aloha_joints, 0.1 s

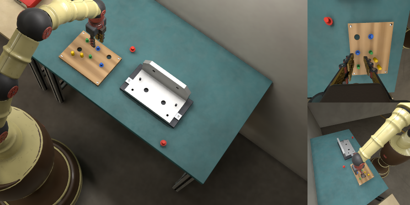R joints -4 35 17 86 2 44 91, 667 52 96, -3 2 -100, -100 -4 3, 34. Torso joints 255. Base. Camera 24 -599 1783, 32 13 -94, 62 -78 10
[-0.072, 0.610, 0.295, 1.495, 0.027, 0.764, 1.586, 0.26, 0.255, 0.000, 0.000, 0.000]

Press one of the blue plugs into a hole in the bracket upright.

[-0.076, 0.613, 0.302, 1.494, 0.006, 0.731, 1.603, 0.26, 0.255, 0.000, 0.000, 0.000]
